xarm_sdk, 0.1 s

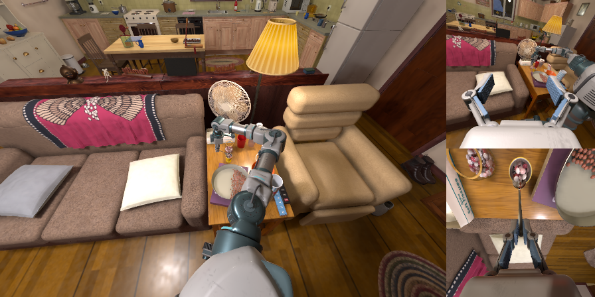R 291 -666 149, 6 3 -100, -46 89 0, 8. L 476 193 531, 6 -100 -7, -98 -7 17, 96. Base. Head -72 50. Camera 62 -76 914, 19 -61 -77, -95 -31 0
right.set_servo_cartesian([291.5, -666.1, 148.6, 180.0, 3.8, -152.7])
right.set_gripper_position(69)
left.set_servo_cartesian([476.1, 193.3, 531.4, 112.8, -79.7, -19.1])
left.set_gripper_position(850)
base.move(0.0, 0.0, 0.0)
head.move(-72.1, 50.1)

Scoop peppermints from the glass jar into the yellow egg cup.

right.set_servo_cartesian([281.8, -672.3, 158.5, 180.1, 11.8, -153.7])
right.set_gripper_position(0)
left.set_servo_cartesian([476.1, 193.4, 531.3, 112.5, -79.7, -18.9])
base.move(0.0, 0.2, 0.0)
head.move(-72.0, 50.1)
